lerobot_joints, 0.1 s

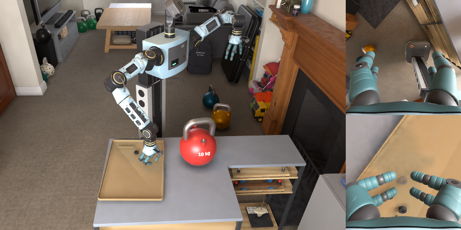R joints 62 90 -106 96 -96 46 -74, 311 -505 26, 0 0 -100, -13 -99 0, 23, tips 19 -20 109, 19 20 109, -19 20 109, -19 -20 109. L joints 150 67 -124 119 120 -99 138, 367 271 426, 0 0 -100, 0 -100 0, 112, tips 19 66 131, 19 -66 131, -19 -66 131, -19 66 131. Torso joints 690. Base. Camera 1112 -1416 1158, -49 67 -56, 80 60 2
{"right_j1.pos": 62.4, "right_j2.pos": 90.1, "right_j3.pos": -106.4, "right_j4.pos": 96.3, "right_j5.pos": -95.8, "right_j6.pos": 46.1, "right_j7.pos": -73.8, "right_grip.pos": 21, "right_thumb_x.pos": 18.6, "right_thumb_y.pos": -20.0, "right_thumb_z.pos": 108.9, "right_index_x.pos": 18.6, "right_index_y.pos": 19.6, "right_index_z.pos": 108.8, "right_middle_x.pos": -18.6, "right_middle_y.pos": 19.8, "right_middle_z.pos": 108.8, "right_ring_x.pos": -18.6, "right_ring_y.pos": -20.1, "right_ring_z.pos": 108.9, "left_j1.pos": 149.9, "left_j2.pos": 66.7, "left_j3.pos": -123.8, "left_j4.pos": 119.5, "left_j5.pos": 119.5, "left_j6.pos": -99.4, "left_j7.pos": 138.4, "left_grip.pos": 100, "left_thumb_x.pos": 18.6, "left_thumb_y.pos": 66.1, "left_thumb_z.pos": 131.0, "left_index_x.pos": 18.6, "left_index_y.pos": -66.1, "left_index_z.pos": 131.0, "left_middle_x.pos": -18.6, "left_middle_y.pos": -66.1, "left_middle_z.pos": 131.0, "left_ring_x.pos": -18.6, "left_ring_y.pos": 66.1, "left_ring_z.pos": 131.0, "t1.pos": 690.2, "forward.pos": 0.0, "left.pos": 0.0, "turn_left.pos": 0.0}

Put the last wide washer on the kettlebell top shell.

{"right_j1.pos": 61.2, "right_j2.pos": 87.9, "right_j3.pos": -107.3, "right_j4.pos": 94.2, "right_j5.pos": -95.6, "right_j6.pos": 44.0, "right_j7.pos": -73.4, "right_grip.pos": 21, "right_thumb_x.pos": 18.6, "right_thumb_y.pos": -19.6, "right_thumb_z.pos": 108.9, "right_index_x.pos": 18.6, "right_index_y.pos": 19.7, "right_index_z.pos": 108.8, "right_middle_x.pos": -18.6, "right_middle_y.pos": 20.3, "right_middle_z.pos": 108.6, "right_ring_x.pos": -18.6, "right_ring_y.pos": -19.6, "right_ring_z.pos": 108.7, "left_j1.pos": 149.9, "left_j2.pos": 66.7, "left_j3.pos": -123.8, "left_j4.pos": 119.4, "left_j5.pos": 119.5, "left_j6.pos": -99.4, "left_j7.pos": 138.4, "left_grip.pos": 100, "left_thumb_x.pos": 18.6, "left_thumb_y.pos": 66.1, "left_thumb_z.pos": 131.0, "left_index_x.pos": 18.6, "left_index_y.pos": -66.1, "left_index_z.pos": 131.0, "left_middle_x.pos": -18.6, "left_middle_y.pos": -66.1, "left_middle_z.pos": 131.0, "left_ring_x.pos": -18.6, "left_ring_y.pos": 66.1, "left_ring_z.pos": 131.0, "t1.pos": 690.2, "forward.pos": 0.0, "left.pos": 0.1, "turn_left.pos": 0.0}
